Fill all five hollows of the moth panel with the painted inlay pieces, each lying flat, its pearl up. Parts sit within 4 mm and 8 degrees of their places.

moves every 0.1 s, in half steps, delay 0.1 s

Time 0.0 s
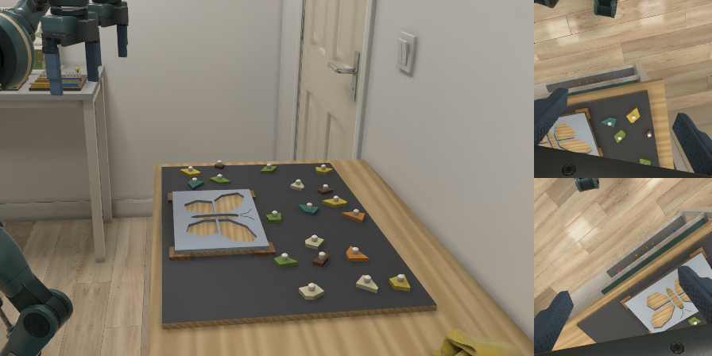C522 R415563517500600500527500596110e369522459 L410565593501600500526499596110e370515657

hold
B504499503
B513495510
B525490519
B537485528
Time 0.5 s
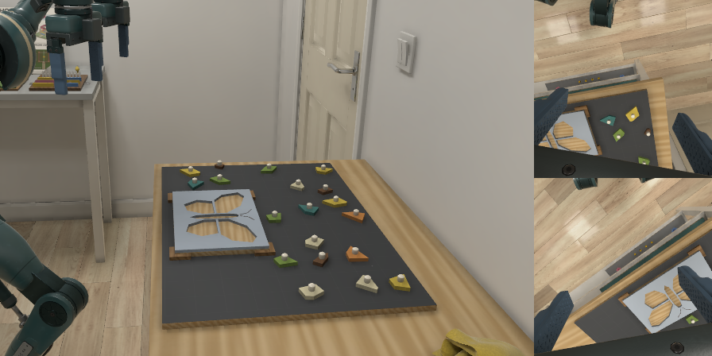C522 R420563517501600500524500597110e376521457 L413565593501600500523500597110e372515655

B547481535
B554479540
B557478543
B557479543
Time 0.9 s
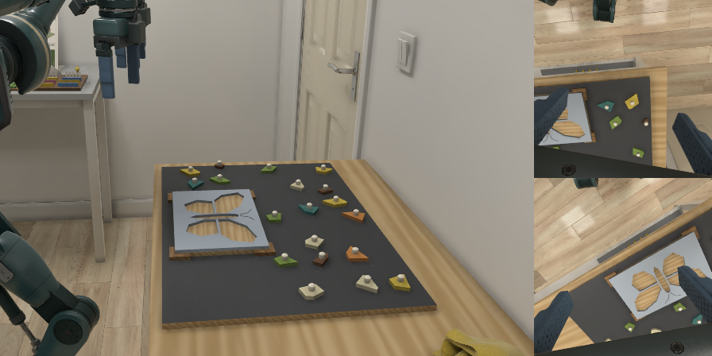C522 R444563515500600500512500599110e406522451 L428565590501600500512499599110e379515647

B555480541
B549481537
B541484531
B530488523
